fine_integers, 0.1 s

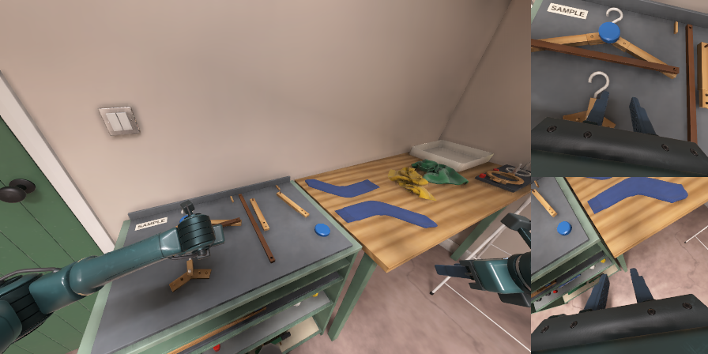R 362 -412 152, 57 5 -82, 8 -100 0, 38. L 468 197 87, 52 25 -82, 39 -92 -4, 38. Base. Camera 119 2 536, 85 2 -52, 2 -100 0
36157,-41227,15235,-29648,-1207,-9405,3767,46832,19733,8732,-28013,-5445,-8782,3765,0,0,0

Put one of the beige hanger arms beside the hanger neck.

36146,-41226,15229,-29640,-1210,-9412,3767,49864,15421,9424,-27800,-5099,-8525,3765,0,14,-1
